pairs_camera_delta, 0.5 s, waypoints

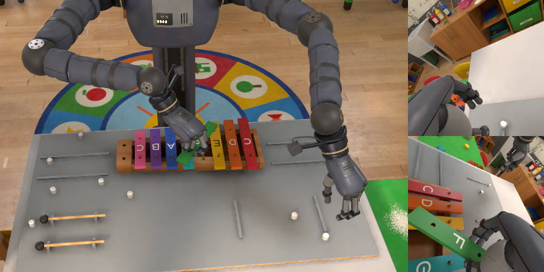R -34 31 1358, -1 71 70, 87 35 -34, 25, tips 15 27 124, 24 67 125, 6 67 125, -10 43 56, -22 41 51. L 312 168 1199, -1 70 71, -51 -62 60, 36, tips 15 -21 125, 24 -72 126, 7 -72 126, -10 -40 66, -22 -40 59. Camera 1104, 1 -71 -71

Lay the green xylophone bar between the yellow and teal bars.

R: position x=+30 y=-9 z=+40 rotation rx=+0.8 ry=-23.7 rz=-23.6 grip=-15 thumb thumb_x=+2 thumb_y=+20 thumb_z=-6 index index_x=-1 index_y=-9 index_z=-2 middle middle_x=+0 middle_y=-9 middle_z=-4 ring ring_x=+0 ring_y=-1 ring_z=+0 little little_x=+0 little_y=+0 little_z=+0 | L: position x=+0 y=+0 z=+0 grip=-1 thumb thumb_x=+0 thumb_y=+0 thumb_z=+0 index index_x=+0 index_y=+0 index_z=+0 ring ring_x=+0 ring_y=+0 ring_z=+0 little little_x=+0 little_y=+0 little_z=-1
